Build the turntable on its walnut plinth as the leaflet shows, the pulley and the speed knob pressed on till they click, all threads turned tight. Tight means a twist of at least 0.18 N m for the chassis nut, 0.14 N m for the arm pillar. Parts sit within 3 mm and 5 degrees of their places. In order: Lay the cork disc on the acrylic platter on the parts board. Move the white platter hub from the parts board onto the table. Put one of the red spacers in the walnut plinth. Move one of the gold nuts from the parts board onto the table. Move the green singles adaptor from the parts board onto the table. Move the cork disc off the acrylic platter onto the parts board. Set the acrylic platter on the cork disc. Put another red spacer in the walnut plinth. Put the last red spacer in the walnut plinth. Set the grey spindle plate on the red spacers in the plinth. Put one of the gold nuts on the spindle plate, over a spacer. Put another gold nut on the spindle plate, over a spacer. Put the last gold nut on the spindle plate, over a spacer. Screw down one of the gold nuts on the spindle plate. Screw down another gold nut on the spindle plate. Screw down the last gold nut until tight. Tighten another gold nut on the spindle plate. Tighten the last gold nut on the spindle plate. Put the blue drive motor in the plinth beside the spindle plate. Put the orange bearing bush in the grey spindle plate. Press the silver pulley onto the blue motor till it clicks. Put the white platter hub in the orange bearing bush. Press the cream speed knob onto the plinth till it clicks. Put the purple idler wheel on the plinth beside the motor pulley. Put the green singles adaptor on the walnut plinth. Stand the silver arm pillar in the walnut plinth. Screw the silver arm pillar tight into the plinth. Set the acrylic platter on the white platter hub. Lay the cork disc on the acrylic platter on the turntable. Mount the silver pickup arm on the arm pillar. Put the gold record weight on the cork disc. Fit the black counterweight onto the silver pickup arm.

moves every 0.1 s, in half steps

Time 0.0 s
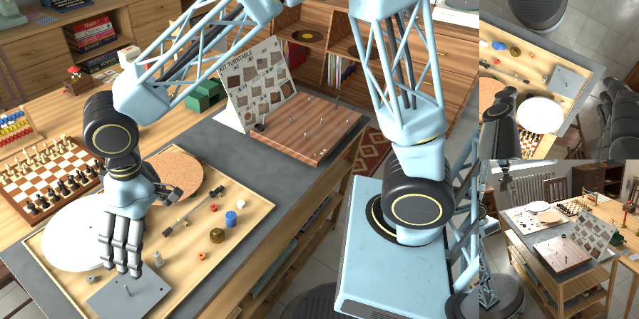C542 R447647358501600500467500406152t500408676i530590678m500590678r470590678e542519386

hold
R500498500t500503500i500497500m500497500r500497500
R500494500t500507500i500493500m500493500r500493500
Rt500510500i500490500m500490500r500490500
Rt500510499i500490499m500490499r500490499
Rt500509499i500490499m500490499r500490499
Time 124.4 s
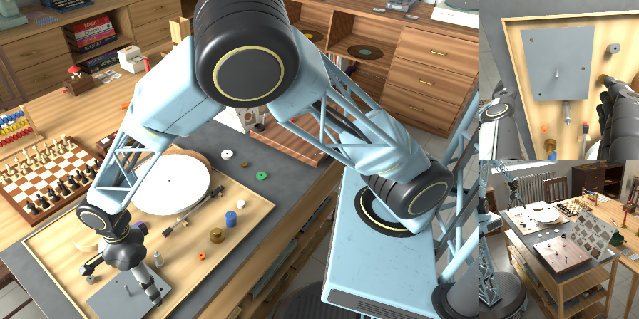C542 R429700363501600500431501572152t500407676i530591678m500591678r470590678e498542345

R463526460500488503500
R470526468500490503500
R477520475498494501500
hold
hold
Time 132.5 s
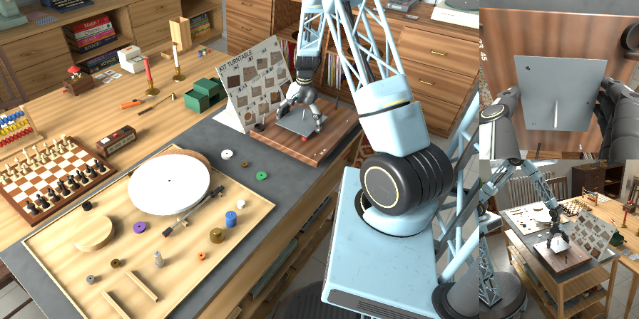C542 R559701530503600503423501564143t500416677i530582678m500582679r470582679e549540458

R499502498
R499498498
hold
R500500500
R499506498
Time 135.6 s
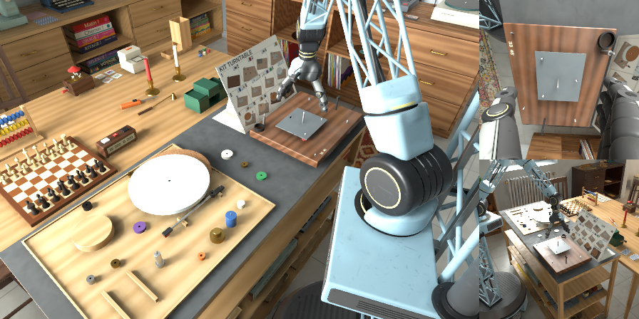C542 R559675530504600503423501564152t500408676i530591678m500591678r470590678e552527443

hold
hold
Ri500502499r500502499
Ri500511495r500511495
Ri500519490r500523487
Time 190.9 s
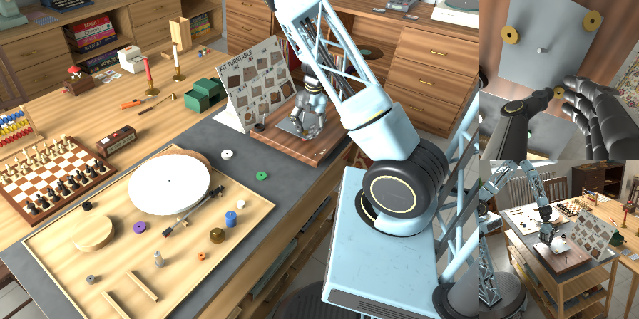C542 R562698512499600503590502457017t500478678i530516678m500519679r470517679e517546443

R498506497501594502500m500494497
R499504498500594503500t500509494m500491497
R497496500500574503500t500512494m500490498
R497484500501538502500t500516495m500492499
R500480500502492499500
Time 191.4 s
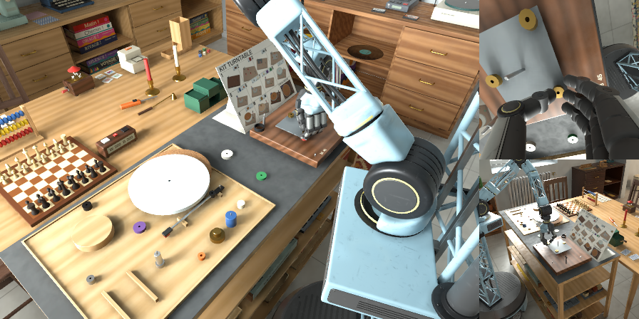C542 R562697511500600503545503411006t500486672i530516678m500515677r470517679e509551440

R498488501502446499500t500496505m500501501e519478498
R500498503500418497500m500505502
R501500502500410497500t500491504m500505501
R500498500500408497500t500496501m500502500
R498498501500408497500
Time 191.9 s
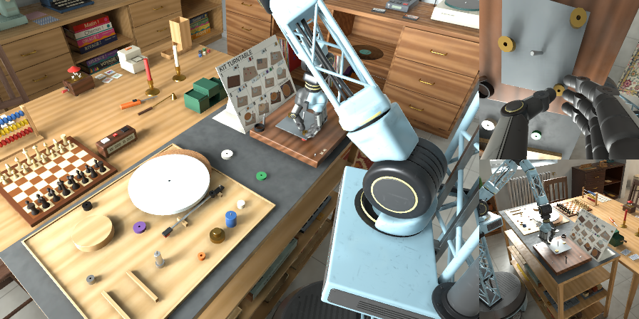C542 R562695512500600504591502459011t500482676i530516678m500516678r470517679e518544441

R500498503500408497500
R501498502499406496500
R500498500499402496500
R500500500500404497500e545478508
R500500500500434500500
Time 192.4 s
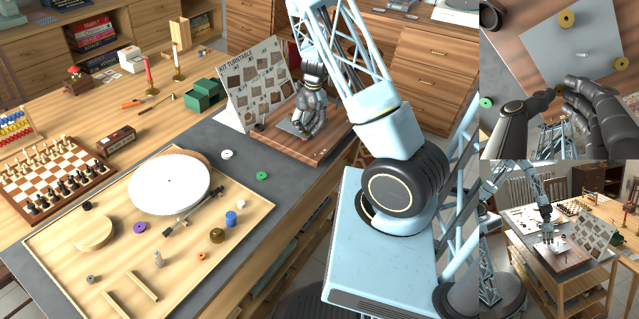C542 R562695512500600503590498544011t500482676i530516678m500516678r470517679e530537443

R500500500500474500500
R498500501500496500500
hold
hold
hold
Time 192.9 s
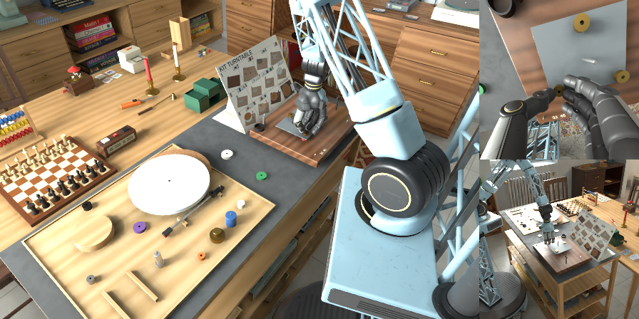C542 R562695512500600503584499555011t500482676i530516678m500516678r470517679e532536444

hold
R502498499
hold
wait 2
R500500500500458497500
R500500500500414497500
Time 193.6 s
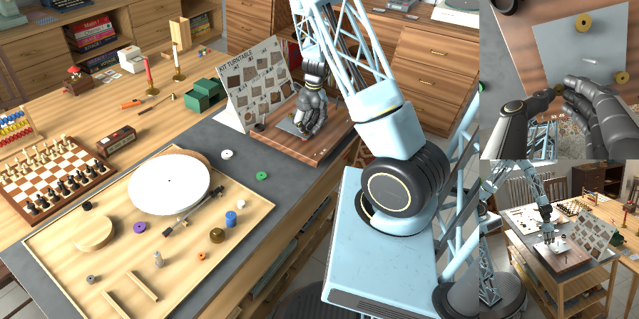C542 R562695512500600503577498564011t500482676i530516678m500516678r470517679e533535444

R500500500500396497500
R500500500499396496500
R497500500499396496500
R497498500500394497500
R500498500500390497500
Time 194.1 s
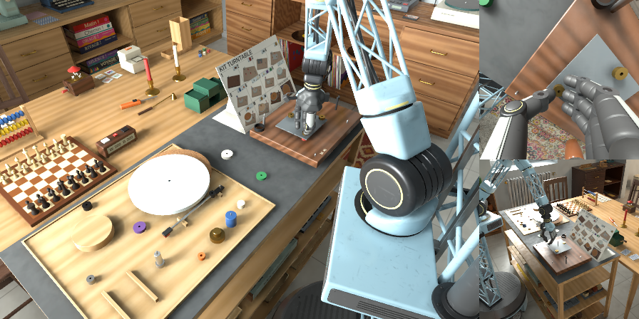C542 R562695512500600503491497600011t500482676i530516678m500516678r470517679e548530446

R500500500499388496500
R499500498499386496500
R500498500500386497500
R502498499500386497500e548494506
R499500498499388496500
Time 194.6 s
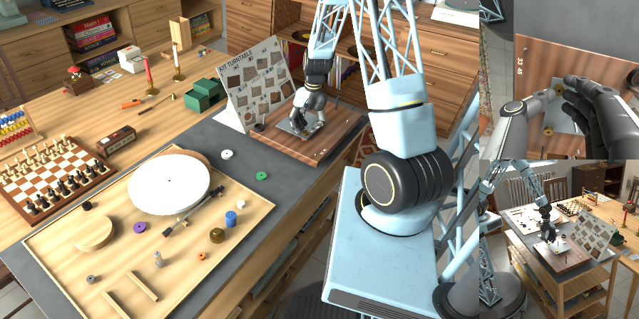C542 R562695512500600504414498550011t500482676i530516678m500516678r470517679e562528448

R497500500499388496500
R500500500499386496500
R502500499500386497500
R499500498500386497500
R502498499500386497500
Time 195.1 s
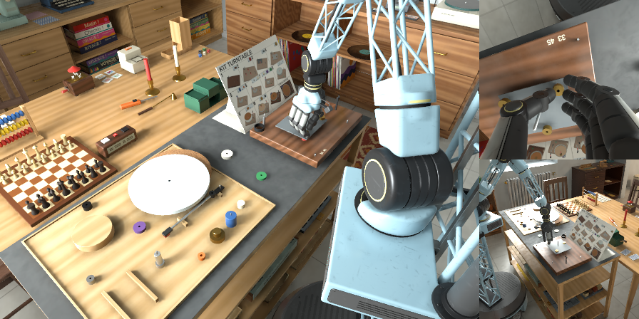C542 R562695512500600504420502440011t500482676i530516678m500516678r470517679e575527451

R503500500499388496500
R503500500499388496500
R500500500499386496500
R502506499500412497500
R500518500500456500500
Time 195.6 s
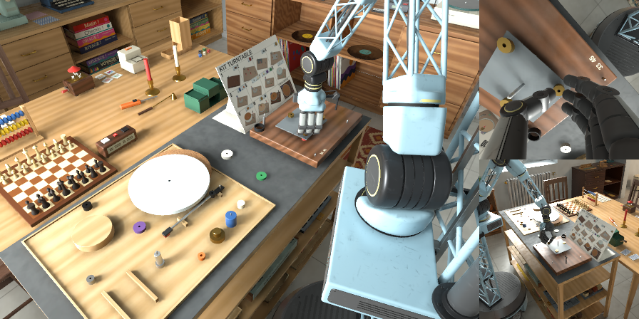C542 R562696512501600503506503400011t500482676i530516678m500516678r470517679e588529453

R499520498501514502500
R497512500500570503500
R497510500501606504500t500499501e442498497
R500508500501618504500t500499501m500499501e437496494
R502508499498618504500m500498501e438500495
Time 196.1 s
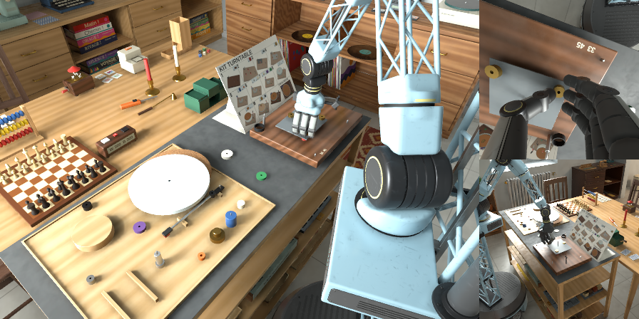C542 R562697512500600504449504414013t500482675i530516678m500518678r470517679e580529453

R502508499498618504500t500498502m500496501e443502496
R500508500498618504500m500495500e443504496
R500508497500618503500m500494499e445504498
R500508497498618504500e445506498
R502510499499618506500
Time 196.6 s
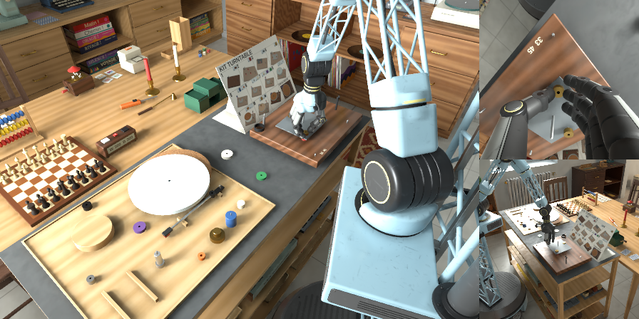C542 R562697512501600504400501492013t500480677i530516678m500517680r470517679e566529451

R502510499499618506500
R500508497500616503500
R500508500500616503500
R500508500500618503500t500503499m500498498
R502508499499618506500t500505497m500500498
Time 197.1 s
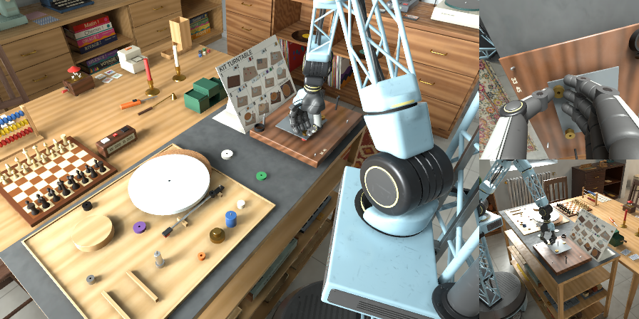C542 R562697512501600503453497588016t500479677i530516678m500518679r470517679e552531449

R500508500499614506500t500507496
R500506500501612504500t500507495m500496497
R500506500500610503500t500507496m500493497
R501504502500608503500t500507497m500490497e437524491
R501504502500606503500
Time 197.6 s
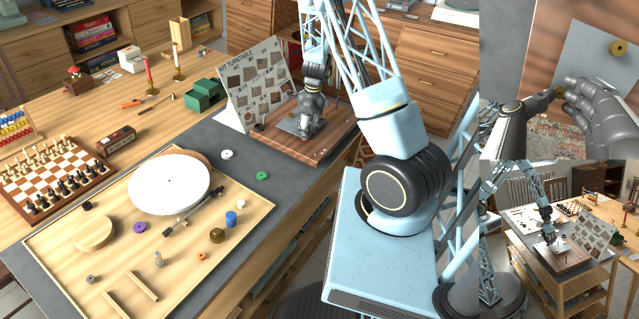C542 R562698512499600502549498587015t500482674i530516678m500520677r470517679e538535447

R500504500501606502500
R502504499501606502500
R502504499500604503500
R502504499501602504500
R502506499501600504500t500499503m500495501
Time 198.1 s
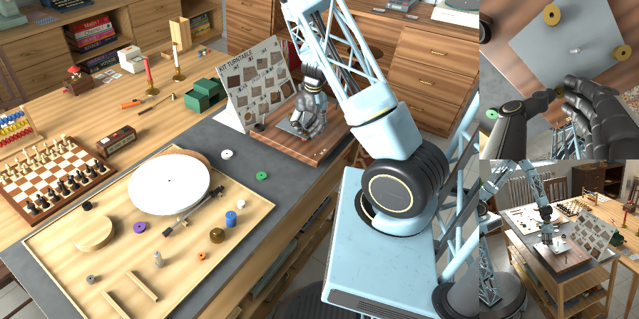C542 R562698512499600503599500512014t500482674i530516678m500519677r470517679e524541444

R500504497500598503500t500500504m500494501e445534492
R500506497500596503500t500502504
R499508498500592503500m500493500
R500508500500562500500t500505501m500491498
R499510498499528498500t500507497m500490496
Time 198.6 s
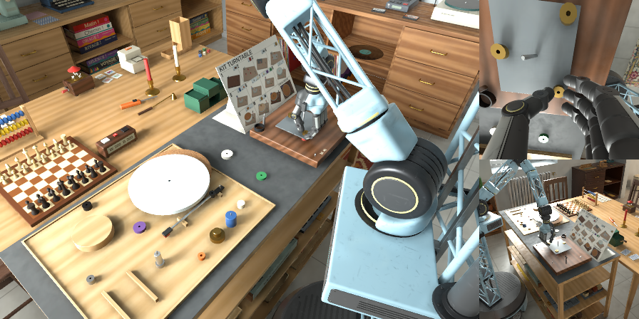C542 R562697512499600504581503441016t500479679i530516678m500518680r470517679e514548442

hold
R500510500500502500500
hold
hold
R499508498498538501500
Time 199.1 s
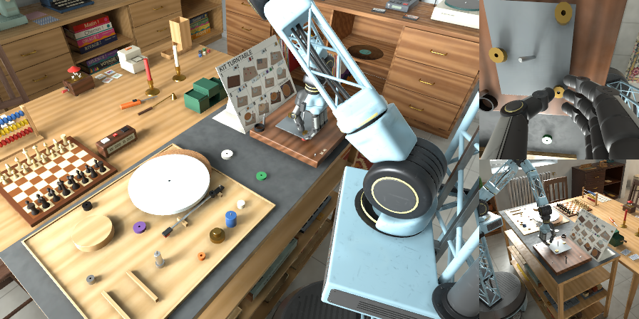C542 R562698512499600504577503437015t500479677i530516678m500518679r470517679e513548442

R499508498500576503500
R499502498498572501500e461530492
R499490498500538500500
R500486500500492500500
R501490502500448497500t500502498m500502500
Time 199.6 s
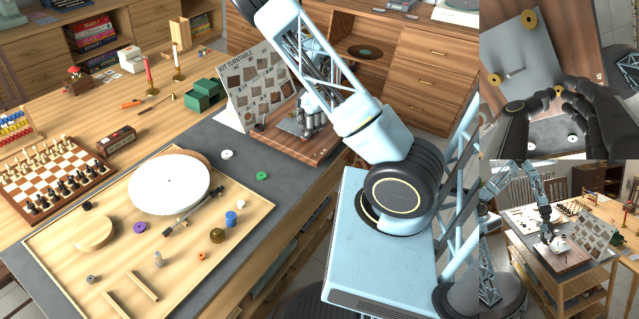C542 R562696511499600504549503413005t500484676i530516678m500512677r470517679e508551440

R502496503500420497500t500498499m500508501
R498498501500410497500t500497500m500507501e538470506
R500496500500408497500m500502500
R500498500500408497500m500499500
R501500502500406497500
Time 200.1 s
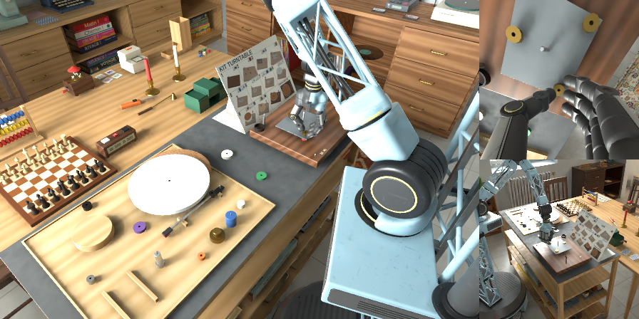C542 R562696512500600503597501475012t500482676i530516678m500517678r470517679e519543442

R501500502500406497500
R498500501499404496500
R498498501499402496500
R500498500500400497500e548478506
R500498500500398497500
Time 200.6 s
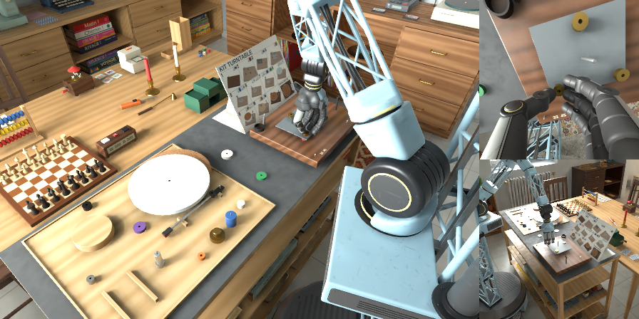C542 R562695512500600503579498561011t500482676i530516678m500517678r470517679e532536444

R500500500500396497500
R498500501499396496500
R500500500499396496500
R497500500500394497500
R500500500500392497500
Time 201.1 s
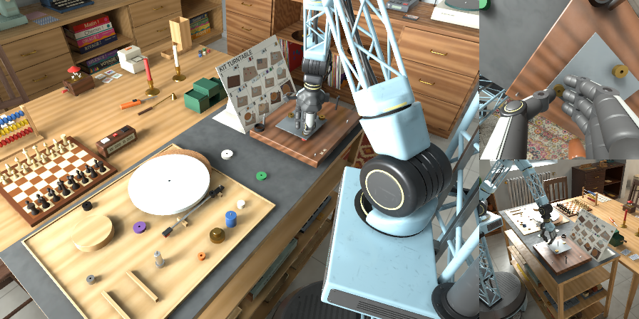C542 R562696512500600503494497600011t500482676i530516678m500517678r470517679e546531446

R502498499499392496500
R499500498499392496500
R499500498500390497500
R500500500500388497500
R500498500499386496500e547494509
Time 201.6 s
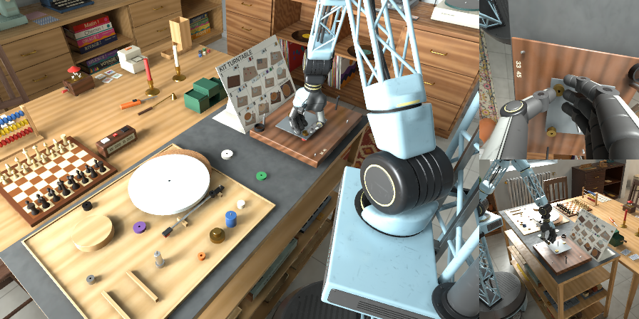C542 R562696512500600504417498556011t500482676i530516678m500517678r470517679e560528448

R500498500499386496500
R500500500499386496500
R502500499499386496500
R499500498500386497500
R500500497500388497500
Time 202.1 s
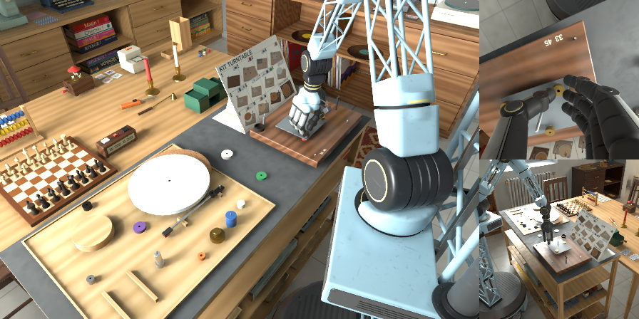C542 R562696512501600504416502445011t500482676i530516678m500517678r470517679e574527451

R503500500499388496500e549502507
R500500500499386496500
R500500500500386497500
R504502499500402497500
R502514499499444498500
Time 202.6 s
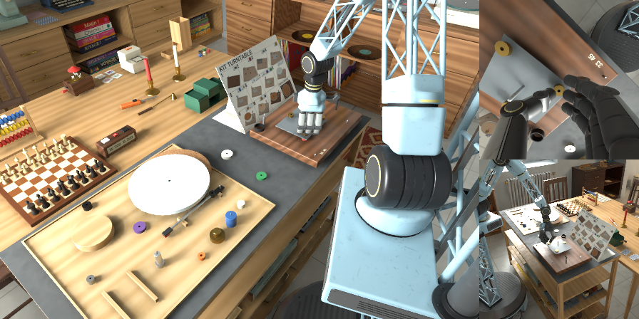C542 R562696512500600504495504400011t500482676i530516678m500517678r470517679e587529453

R497522500500496500500
R497516500500554503500
R499508498501596504500t500497501m500498500e448498498
R500508500501614504500t500496502e438498495
R500508500498618504500m500496500e438500495
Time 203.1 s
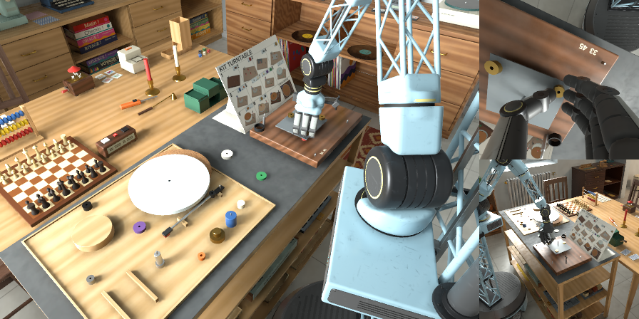C542 R562698512500600504455504411012t500482675i530516678m500518678r470517679e580529453

R502508499498618504500t500495503m500495500e442502497
R502508499498618504500t500495503m500494500e443504496
R502508499498618504500m500493499e446506496
R500508500500618503500
R501506502500618503500
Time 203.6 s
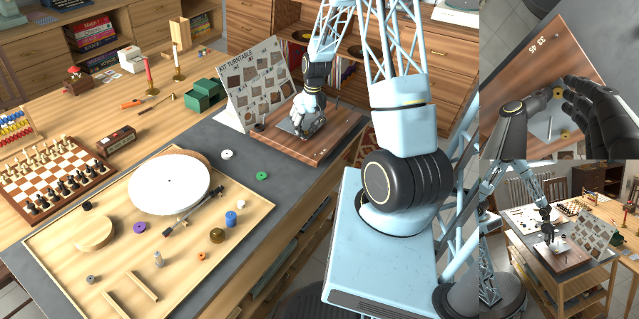C542 R562698512500600503400500496017t500476678i530516678m500517679r470517679e565529451

R501506502500618503500t500508496m500500498
R503506500501618504500t500512494m500501498
R503506500501616504500t500513493m500502498
R500504500501616504500t500515493m500498499
R500502503500604503500t500515493m500494499
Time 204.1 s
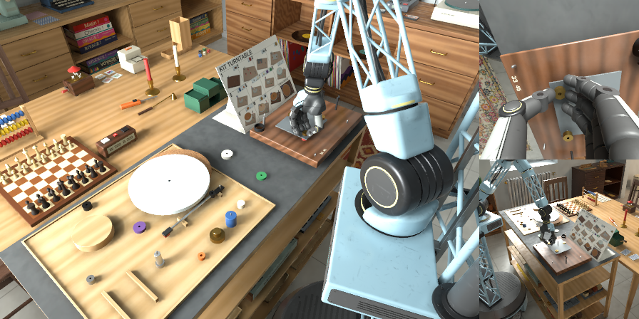C542 R562698511500600503447497585016t500482675i530516678m500521677r470517679e553531449

R498502504500562503500t500514495m500493500
R498504504500522500500
Rt500492505m500496500
R500506503t500486507m500493499
R500506503501514502500t500482507m500490498
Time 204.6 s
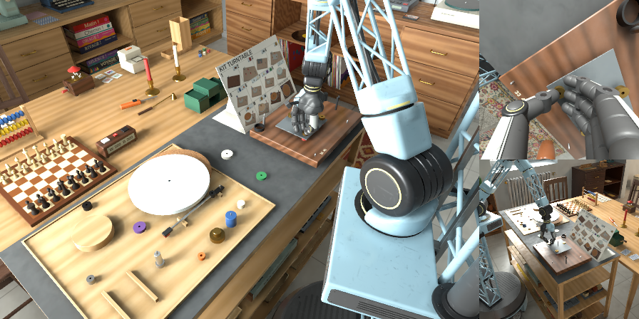C542 R562698512500600503472497596007t500488673i530516678m500519679r470517679e548532448

R502508499501554502500t500479507m500490498e470512501
R502512496500592503500t500476506m500492497e448520498
R501514494500608503500t500475506m500496498
R501512494500608503500t500490502m500500499
R499510493498606504500t500509498m500504502
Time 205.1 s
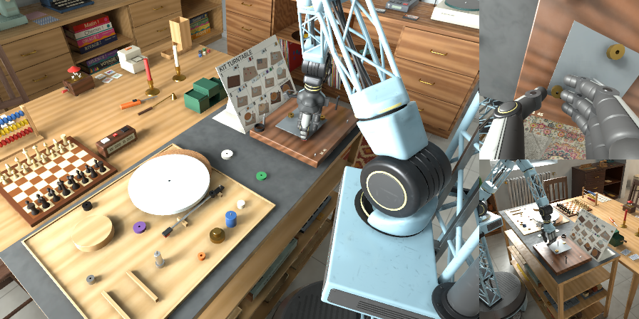C542 R562697513500600504544497590026t500463680i530516678m500513676r470517679e537535446

R499510493499604506500t500516496m500506503
R501510494501602504500t500515496m500504503
R499510496498602504500t500509498m500503503
R498510497498602504500t500505499m500502503e441538496
R499510498498600504500t500507498m500501502e443538496
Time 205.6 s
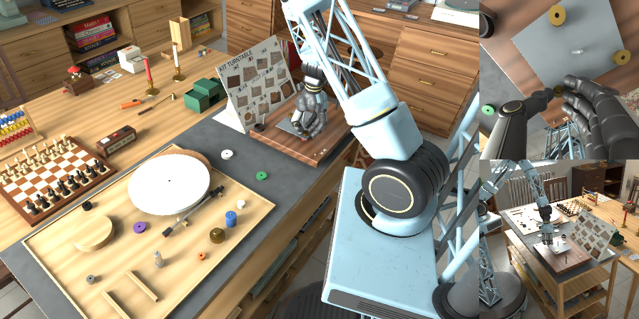C542 R563697512500600504598500518013t500479677i530516678m500515676r470517679e524541444

R498510497500598503500t500508497m500500502e449536497
R499512498501596504500t500510497e453536499
R497512500501594504500t500509497
R497512500499592506500
R497512500498592504500t500501501
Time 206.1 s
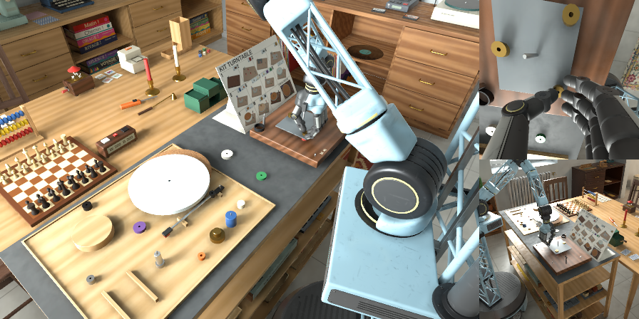C542 R562697512499600504578503438004t500486674i530516678m500514676r470517679e512549442

R497512500500590503500
R497502500501562502500
R497492500t500492502m500505503
R498490501500476500500t500487502m500507503e506490495
R501492502500436497500t500491502
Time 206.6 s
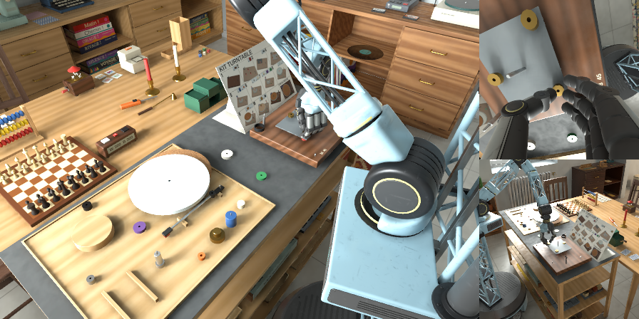C542 R562696511499600503551503414013t500481676i530516678m500518679r470517679e508552440

R501496502500414497500t500499500m500501500
R501498502500408497500m500498499
R500498503500408497500t500504499m500497499
R500500500500408497500e539472508
R501500502500406497500
